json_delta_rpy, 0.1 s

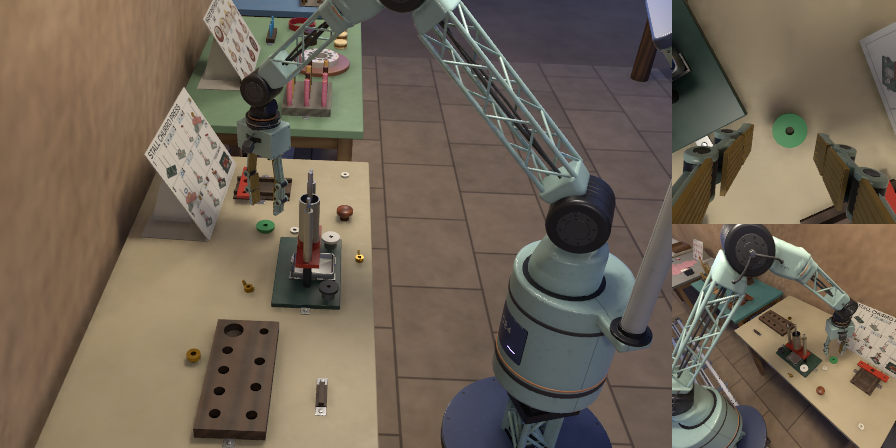R 675 -479 102, -1 1 -100, 64 -77 -2, 73. Base. Camera 932 1166 1185, -22 -79 -57, -97 24 4

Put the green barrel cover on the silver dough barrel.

{"arm": {"position": {"x": 1.4, "y": -1.8, "z": -4.1}}}
